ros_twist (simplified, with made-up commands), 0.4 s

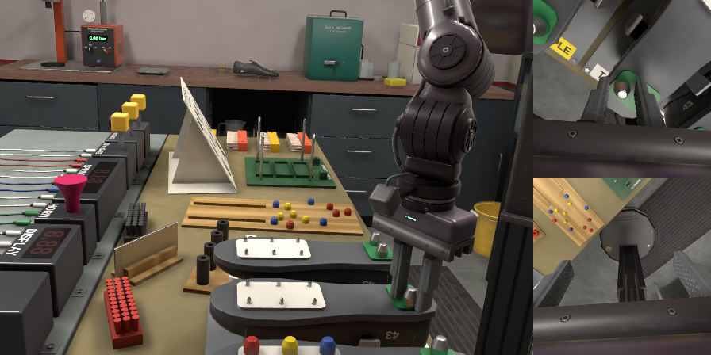R 376 23 589, 0 0 -100, 0 -100 0, 110. L -65 691 153, 0 0 -100, 96 -28 0, 27. Base. Camera -238 1269 487, 54 -78 -32, -81 -58 5

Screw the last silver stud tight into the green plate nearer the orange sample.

right_twist: {linear: {x: 0.000, y: 0.000, z: 0.000}, angular: {x: 0.00, y: 0.00, z: 0.00}}
right_gripper: {position: 0.110}
left_twist: {linear: {x: 0.001, y: 0.000, z: -0.001}, angular: {x: 0.01, y: -0.01, z: 0.01}}
left_gripper: {position: 0.003}
cmd_vel: {linear: {x: 0.000, y: 0.000}, angular: {z: 0.000}}
